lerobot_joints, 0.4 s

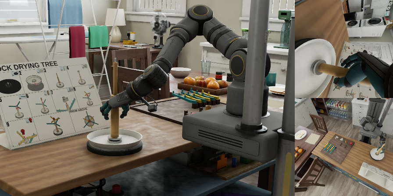R joints 13 58 70 131 46 -68 -116, 395 276 110, 56 -32 -76, 50 86 1, 38, tips 13 14 104, 18 65 106, 4 64 105. Torso joints 579. Base. Camera -724 1235 495, 69 -69 -21, -70 -71 2
{"j1.pos": 13.3, "j2.pos": 57.8, "j3.pos": 69.8, "j4.pos": 130.6, "j5.pos": 45.8, "j6.pos": -67.9, "j7.pos": -116.4, "grip.pos": 47, "thumb_x.pos": 13.1, "thumb_y.pos": 14.0, "thumb_z.pos": 104.5, "index_x.pos": 18.0, "index_y.pos": 64.6, "index_z.pos": 105.6, "middle_x.pos": 3.6, "middle_y.pos": 64.3, "middle_z.pos": 104.8, "t1.pos": 579.4, "forward.pos": 0.0, "left.pos": 0.0, "turn_left.pos": 0.0}

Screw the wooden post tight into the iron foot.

{"j1.pos": 39.8, "j2.pos": 58.8, "j3.pos": 68.3, "j4.pos": 135.9, "j5.pos": 2.8, "j6.pos": -18.7, "j7.pos": -132.1, "grip.pos": 47, "thumb_x.pos": 12.8, "thumb_y.pos": 13.9, "thumb_z.pos": 104.4, "index_x.pos": 18.0, "index_y.pos": 64.6, "index_z.pos": 105.8, "middle_x.pos": 3.6, "middle_y.pos": 64.3, "middle_z.pos": 104.8, "t1.pos": 578.5, "forward.pos": 0.0, "left.pos": 0.1, "turn_left.pos": 0.0}
